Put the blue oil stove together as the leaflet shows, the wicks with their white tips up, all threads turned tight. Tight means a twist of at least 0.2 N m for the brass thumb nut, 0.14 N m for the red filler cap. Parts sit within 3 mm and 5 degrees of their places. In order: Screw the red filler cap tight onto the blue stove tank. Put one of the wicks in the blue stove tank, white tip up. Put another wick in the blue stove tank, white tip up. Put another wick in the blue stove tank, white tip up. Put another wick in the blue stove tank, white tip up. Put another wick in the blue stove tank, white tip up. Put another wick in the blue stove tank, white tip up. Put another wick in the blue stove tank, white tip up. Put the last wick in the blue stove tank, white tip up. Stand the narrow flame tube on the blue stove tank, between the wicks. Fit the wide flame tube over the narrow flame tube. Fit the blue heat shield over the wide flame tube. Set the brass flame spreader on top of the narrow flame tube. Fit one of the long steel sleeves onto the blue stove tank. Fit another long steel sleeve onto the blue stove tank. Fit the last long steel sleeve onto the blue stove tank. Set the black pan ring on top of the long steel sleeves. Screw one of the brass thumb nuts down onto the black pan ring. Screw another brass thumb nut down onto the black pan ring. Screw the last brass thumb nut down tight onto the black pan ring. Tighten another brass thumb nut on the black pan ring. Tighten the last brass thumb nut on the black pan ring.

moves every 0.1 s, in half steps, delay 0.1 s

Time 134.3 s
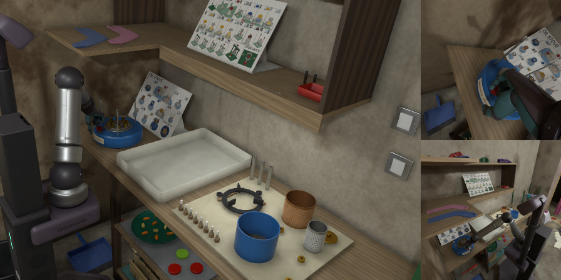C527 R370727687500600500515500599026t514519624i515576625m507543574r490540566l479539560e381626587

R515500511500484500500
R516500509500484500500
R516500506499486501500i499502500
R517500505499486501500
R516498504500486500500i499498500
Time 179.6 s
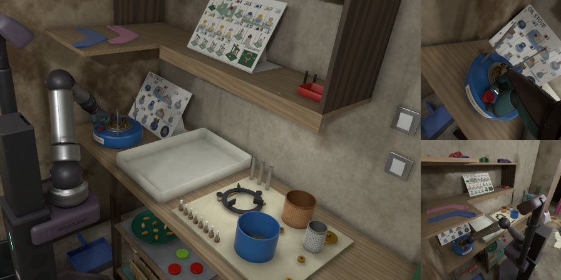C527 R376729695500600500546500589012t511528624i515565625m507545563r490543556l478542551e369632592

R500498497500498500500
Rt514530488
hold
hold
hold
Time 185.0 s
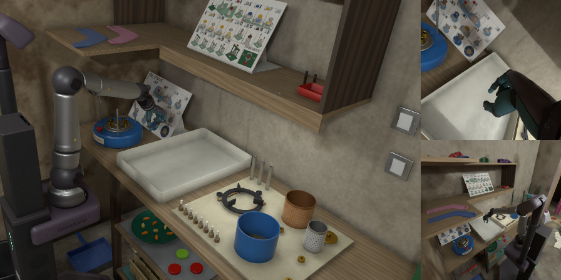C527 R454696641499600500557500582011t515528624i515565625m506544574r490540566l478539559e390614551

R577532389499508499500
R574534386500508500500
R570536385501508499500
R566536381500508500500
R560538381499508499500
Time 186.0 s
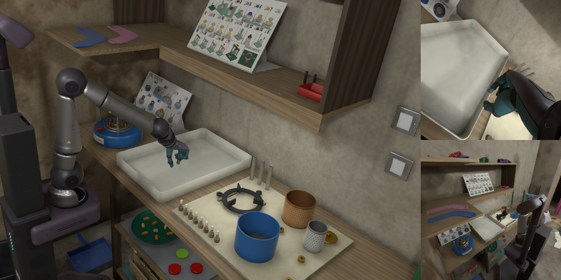C527 R482713592500600501566500575011t515528624i515565625m506544574r490540566l478539559e395614548

R537554377500506500500
R532558380500506500500e559512513
R529562388
R522562414499504499500
R515560443
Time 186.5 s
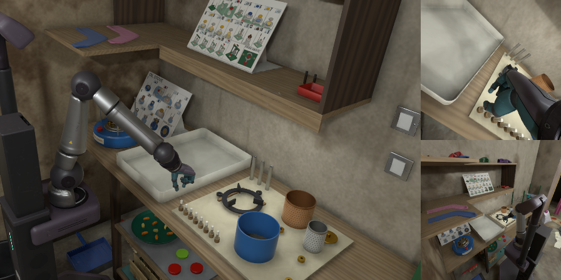C527 R490725567500600501569500572011t515528624i515565625m506544574r490540566l478539559e406616550

R506556470
R501548487
R498532496
hold
hold
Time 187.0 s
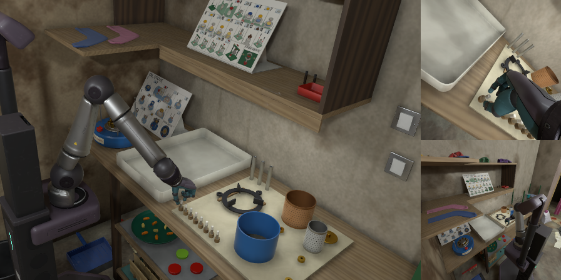C527 R492735561500600500570500572011t515528624i515565625m506544574r490540566l478539559e416619551

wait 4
R497500500
hold
hold
hold
Rt500504500i500495500
hold
Rt500504500i501495500
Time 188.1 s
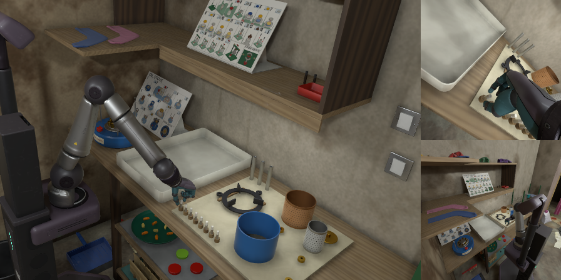C527 R491736561500600500570500572010t515529624i515564626m506544574r490540566l478539559e417619551

Rt500504500i501495500
Ri501495500
Rt500503500i500495500
Rt500504500i500494500
Rt500502500i500497499
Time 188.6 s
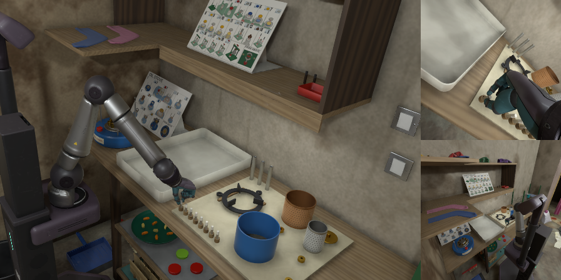C527 R491736561500600500570500572001t515534624i516556626m506544574r490540566l478539559e417619551

Rt500506498i501493497m500500498r500500498l501500498
Rt501510496i502490495m500500497r500500497
R499496499m500500497r500500497l501500497
R499480499t502511497i502490497m500500497r500500497
R499462501m500500497r500500497l501500498
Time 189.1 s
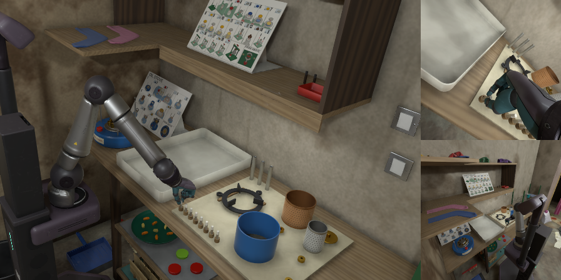C527 R491736561500600500570500572000t515535624i516554625m506544571r490540563l479539557e417619551

R496450516m500500497r500500497l500500498
R493446534i501489496m500500497r500500497l500500498
R486440563
R477436587m500500497r500501497l500501498
R468436606
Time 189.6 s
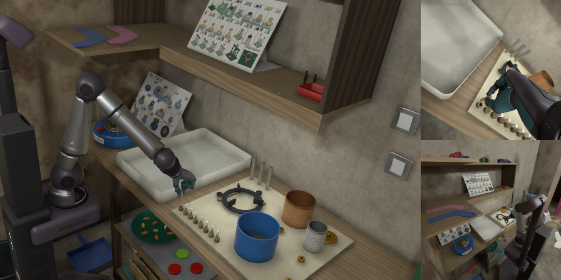C527 R491726567500600500570500572000t515536624i516555626m506544567r490540559l479539554e408617551

R462440615m500500497l500501498
R457446618
R454452618m500501498r500501499l500501499
R451458618
R448464618
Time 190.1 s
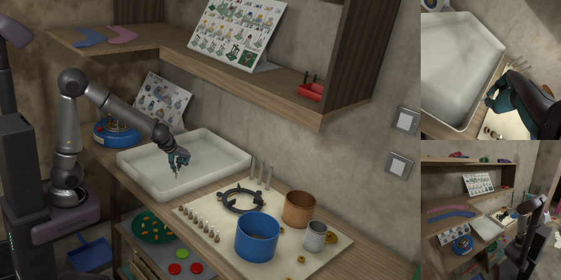C527 R483714591500600500569500572000t515536624i516555626m506544563r490541557l478541552e395614549

R444468620r499502499
R441472620
R440474619
R437478619
R436482617
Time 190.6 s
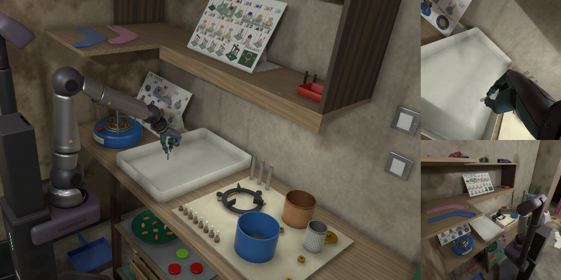C527 R471707617500600500569500572000t515536624i516555626m506545563r490543556l478542551e391614549

R434484616
R433486615503500500500
R430488612
R427492612
R427494612
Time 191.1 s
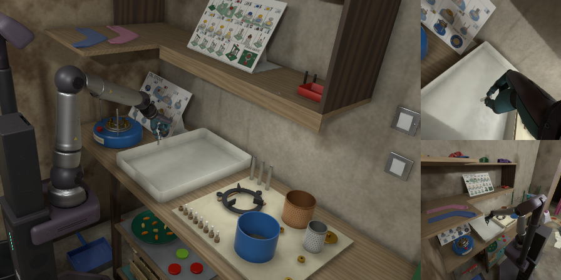C527 R457704642500600500569500572000t515536624i516555626m506545563r489543556l478542551e391615556

R424496612e483516569
R425496611
R423498608
R423500608
R421502607
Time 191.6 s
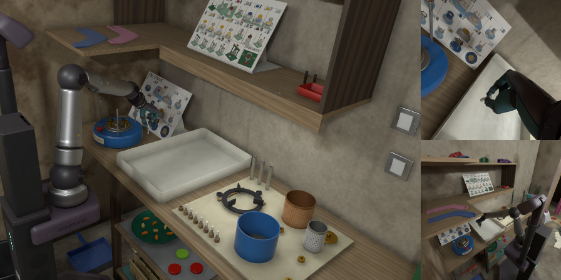C527 R441703667500600500569500572000t515536624i516555626m506545563r489543556l478542551e388618571

R420504608
R418506607
R418508607
R418510604
R418510604
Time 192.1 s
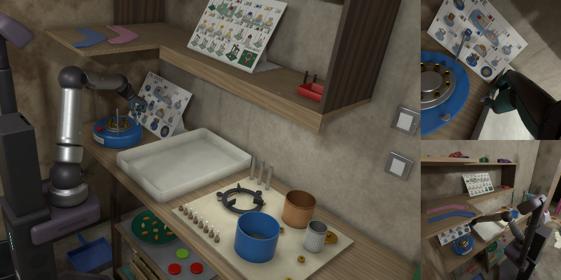C527 R424705690500600500569500572000t515536624i516555626m506545563r489543556l478542551e383626587

R418510604
R420510605
R426510601
R437510592
R456512566
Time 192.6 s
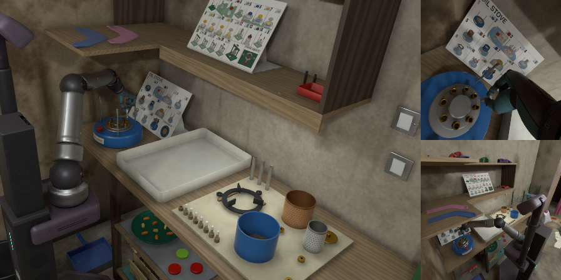C527 R407707713500600500570500572000t515536624i516555626m506545563r489543556l478542551e377640604

R475516539
R491512516
hold
R501500499
hold
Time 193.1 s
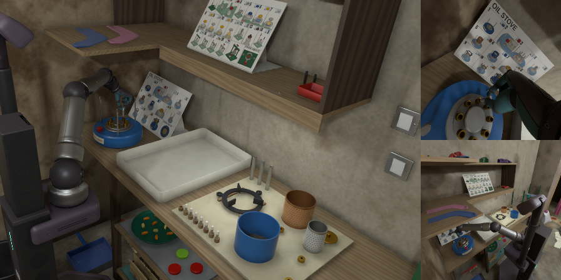C527 R401710723500600500569500572000t515536624i516555626m506545563r489543556l478542551e376649612

hold
R500498497
hold
hold
R501498496
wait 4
R503496497
R507496498
R510498498
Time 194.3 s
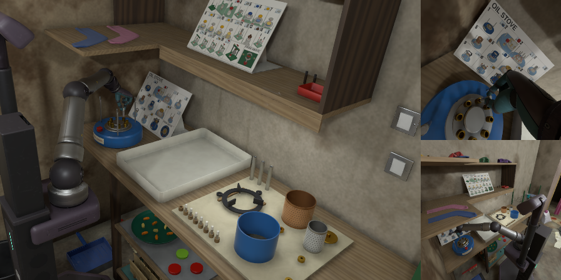C527 R401710723500600501569499572000t515536624i516555626m506545563r489543556l478542551e377649612

R507504498
R503508497
R500512497
R500512497t503510497
R500512497
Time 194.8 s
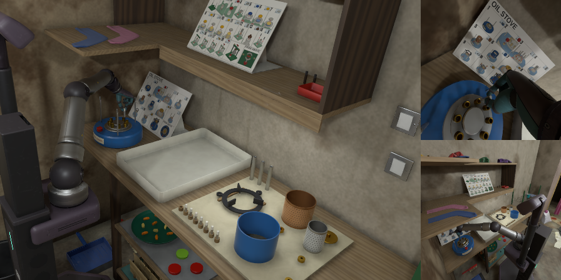C527 R402712723500600501569500572000t515536624i516555626m506545563r489543556l478542551e377650612

R500510497
R500512497
R500514497t502511497i502489496
R500496497
hold
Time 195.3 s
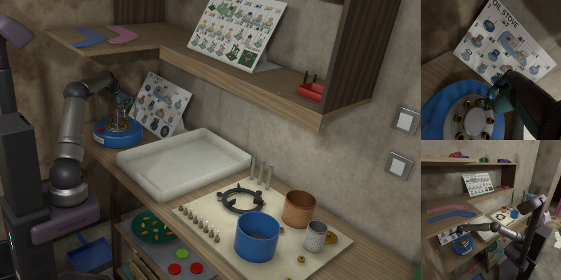C527 R402713723500600501569499572000t516536624i516554625m506545563r489543556l478542551e377650613

hold
hold
hold
hold
R501494496
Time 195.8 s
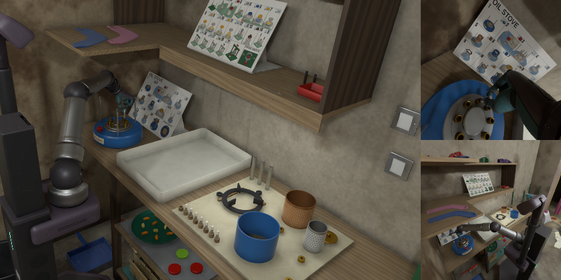C527 R402713723500600501569500572000t516536624i516554626m506545563r489543556l478542551e377650613

R501490496
hold
hold
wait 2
R497496497
R493496499
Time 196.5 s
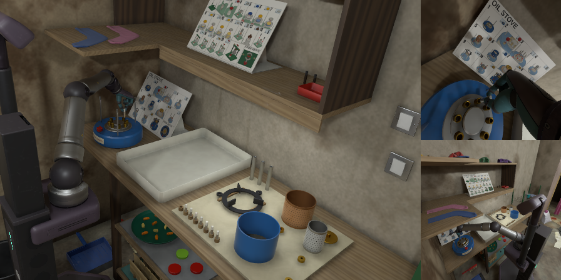C527 R403712723500600501569499572000t516536624i516554626m506545563r489543556l478542551e377650612

R490498502
R492504500
R496508499
R500512497
R500512497
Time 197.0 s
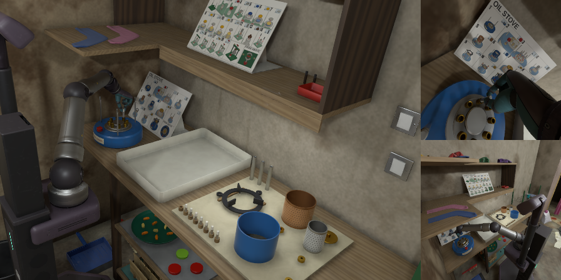C527 R401713723500600501569499572000t516536624i516554626m506545563r489543556l478542551e377650613

R500512497
R500510497t501512496
R500508497500500500500
R500508497
R500510497
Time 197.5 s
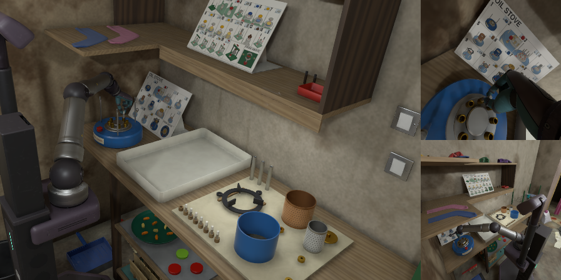C527 R401716723500600501569500572000t516536624i516554626m506545563r489543556l478542551e376651613

R500510497
R500510497
R498508496
hold
hold
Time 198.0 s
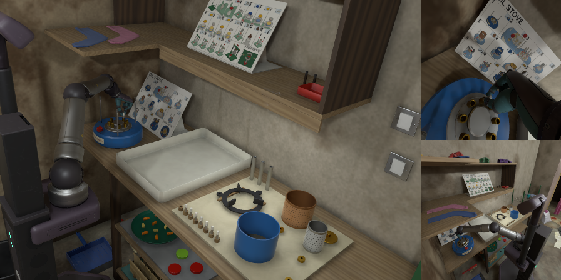C527 R401718723500600500569500572000t516536624i516554626m506545563r489543556l478542551e376652614

R500498497
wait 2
Rt500507498i501493498
Rt500501500i500499500
Rt500498500i500501500
Rt501496500i500503500
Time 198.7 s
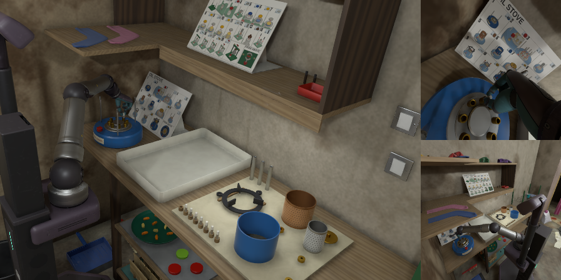C527 R401718723500600500569500572000t515536624i516555626m506545563r489543556l478542551e376652614

Rt500493499i499509499m500500502r500499501l500499501
Rt500492500i499510499r500499502l500499504
Rt499496500m500499507r500498506l500499503
Ri499503500m500499504r500499504l501499505
R501492496t500501500m500499506l501499504
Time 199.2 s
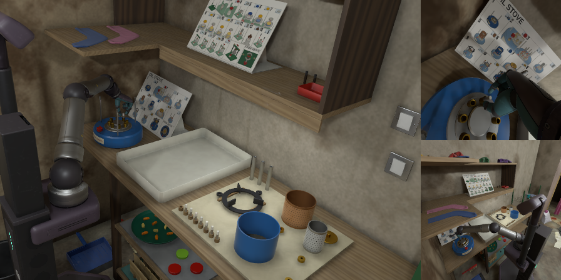C527 R401718723500600500569500572013t515527624i516565625m506544566r490541559l478540554e376652614

R504482490t500501500m500500505r501498503l501499504
R512474475m500500505r501498503
R526482448500498500500m500500502r500499503
R543494420500496500500m500500501
R558502396500494500500
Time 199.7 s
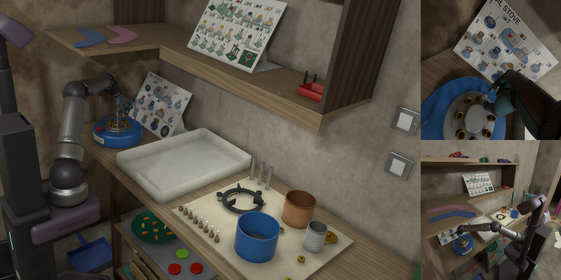C527 R403716720500600501569500572012t515528624i515566625m507543573r490539564l479539559e376647611

R566502384500494500500r500501501
R568502378500494500500
R568502378r500501501
R568504378500496500500
R568504378
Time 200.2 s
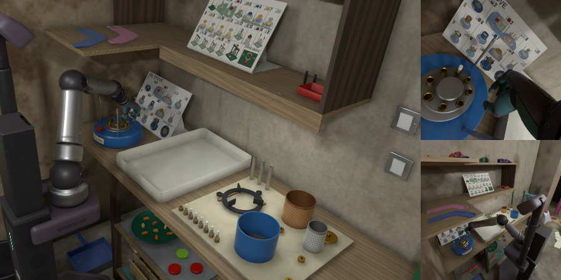C527 R417716697500600501566499575012t515528624i515566625m507543574r490540566l479539559e380631594

R568504378499496499500
R568502378
R568502378
R568504378
R568504378
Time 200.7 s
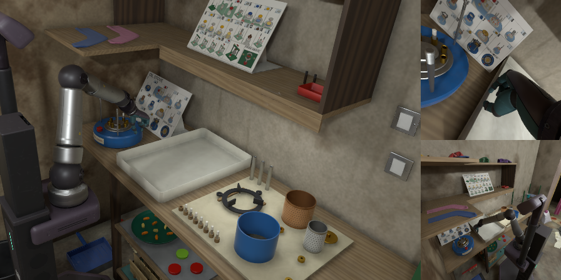C527 R431717671501600501564499576012t515528624i515566625m507543574r490540566l479539559e386621577

R568504378499502501500
R568504378
R568504378
R567506380500504500500
R567506380
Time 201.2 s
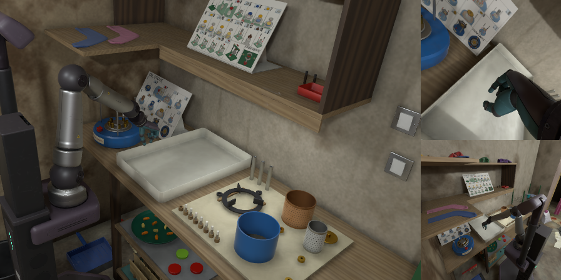C527 R446719646500600500565500576012t515528624i515566625m507543574r490540566l479539559e392616562

R567508380500506500500
R568508378500506500500
R568508378500508500500
R568508378499508499500
R567510377499508499500
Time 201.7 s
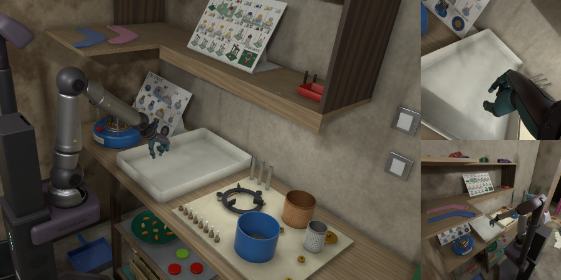C527 R461720620500600501568499573012t515528624i515566625m507543574r490540566l479539559e394614550

R568510378499508499500
R567512377500508500500
R568514378500510500500
R568516378500510500500
R567516380499510499500
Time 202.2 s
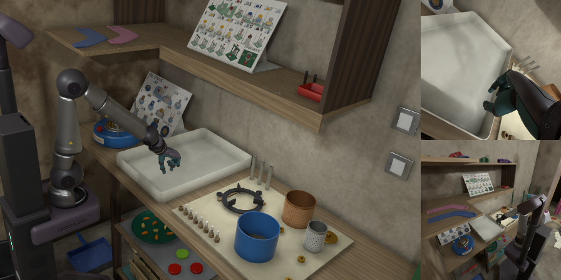C527 R475723594500600501573500568012t515528624i515566625m507543574r490540566l479539559e397614546

R566518378499510499500
R564518380499512499500
R563522378500512500500
R559524388500510500500
R548526406500508500500
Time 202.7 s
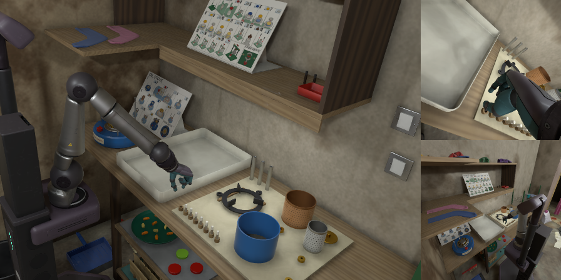C527 R490727569500600500578500562012t515528624i515566625m507543574r490540566l479539559e406615543

R534528433500506500500e546514491
R518534462
R506534484
R500524494
hold
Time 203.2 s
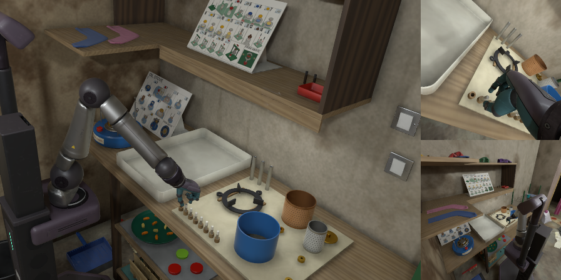C527 R497734555500600501581500559012t515528624i515566625m507543574r490540566l479539559e416619541

hold
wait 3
R499500501
R497500503
hold
hold
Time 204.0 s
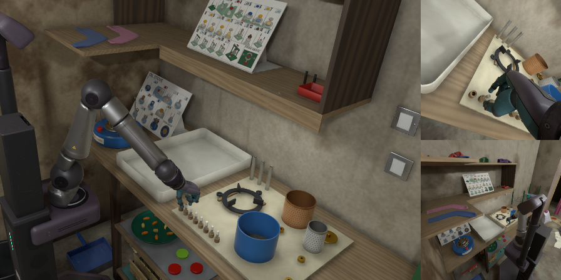C527 R497735555500600500581500559012t515528624i515566625m507543574r490540566l479539559e417619540

hold
Rt500503500i500497500
Rt500505500i501496500
Ri501496500
Rt500504500i501496500
Rt500504500i500496500
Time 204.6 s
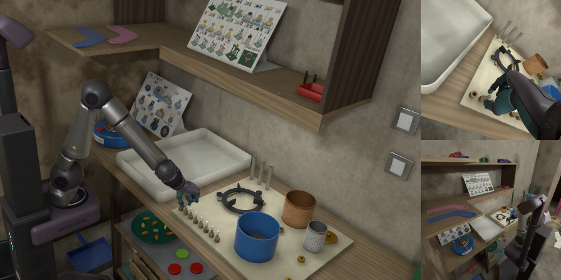C527 R497735556500600500581500559006t515532624i516562625m507543574r490540566l479539559e417619540

Rt500504500i500496500
Rt500504500i500496500
Rt499504500i500495500
Rt500502499i500498499
Rt501506498i501494498m500500498r500500498l500500499
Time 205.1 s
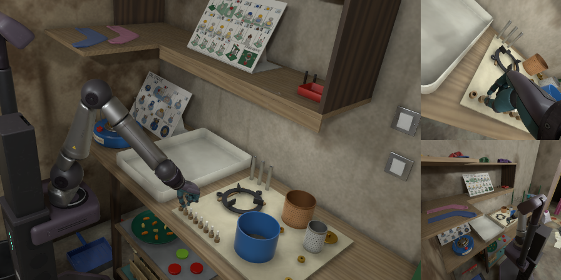C527 R497735556500600500581500559000t515536625i516558626m507543574r490540566l479539559e417619540

Rt501508497i501493497m500500497r500500497l501500497
R499484499t501509497i502492497m500500497r500500497
R499466499m500500497r500500497l501501497
R496446510i501492497m500500497r500500497
R490438523500498500500i501491497m500500497r500500497l500500498
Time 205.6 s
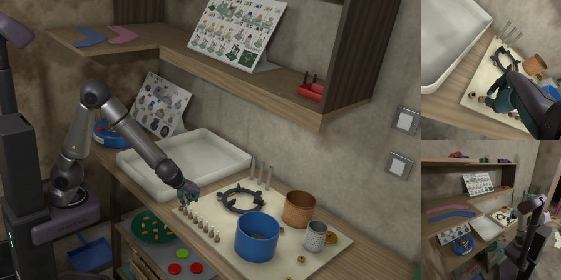C527 R497733556500600500581500559000t515538624i517557625m507544570r490540562l479539556e415618541

R478438553500494500500m500500497r500500497l500500498
R468440579500490500500m500500497l500500498
R458446602500488500500t501509497m500500497r500501497l500501498
R452452614500486500500m500500497l500501498
R447460620500486500500i501490497m500501498
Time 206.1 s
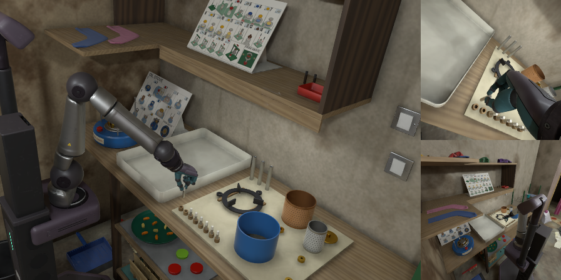C527 R492721568500600500578500563000t515538624i516557625m507544566r490540558l479540553e403615544

R446466621500486500500m500501498r499501499l500501499
R444472623500484500500t501509497
R444474620500484500500t501510497r500502499
R443476621501482501500i502489496
R441476620501482501500
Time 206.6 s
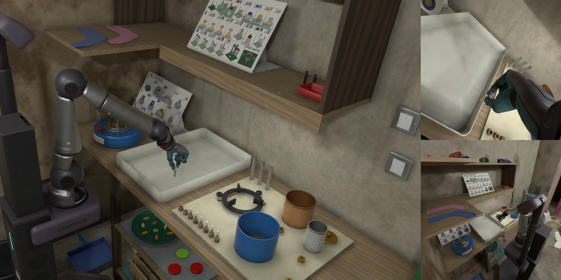C527 R481713594500600500570500571000t515538624i516557625m507545563r490542556l478542551e395614545

R440478619503482500500
R439478620501482499500
R437482619500482500500
R437482619500482500500
R436484617500482500500
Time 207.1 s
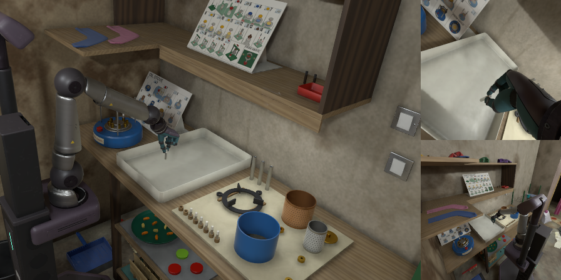C527 R468709620500600500560500580000t515538624i516556625m507545563r490543556l478542551e394614547

R434484616503480500500
R433484618503480500500
R431486616501480501500
R431486616500480500500
R430488615500482500500
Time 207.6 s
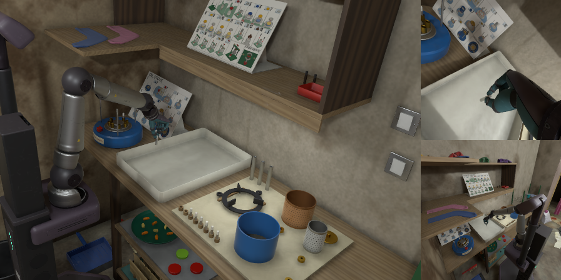C527 R454706646500600500548500588000t515538624i516556625m507545563r490543556l478542551e398615555

R430488615501482499500
R428490613501482501500
R427490612501482501500
R427492612501482501500
R425492611501482499500
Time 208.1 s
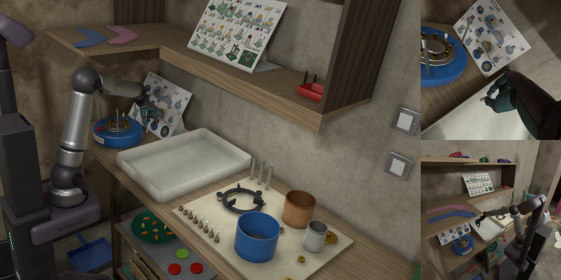C527 R439704671500600500536500593000t515538624i516556625m507545563r490543556l478542551e402619568

R424494609501484499500
R424496609501484499500
R421498610501486501500
R421502610501486501500
R421506607503488500500
